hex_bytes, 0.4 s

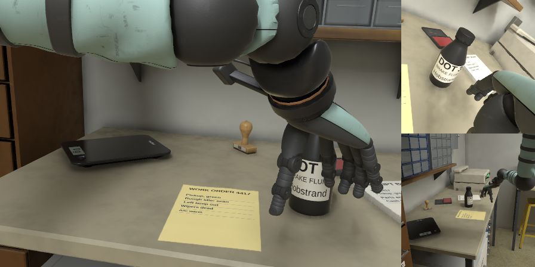R 143 183 428, 0 100 7, 80 -4 59, 96, tips 15 -12 123, 26 105 124, 5 106 125, -16 106 122, -40 102 103. Base. Camera 1170, 1 25 97, 100 -4 0

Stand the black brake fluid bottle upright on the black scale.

89487F7B76EE96BAE90008008008008008008008008008008008008008008008007FC7FE800
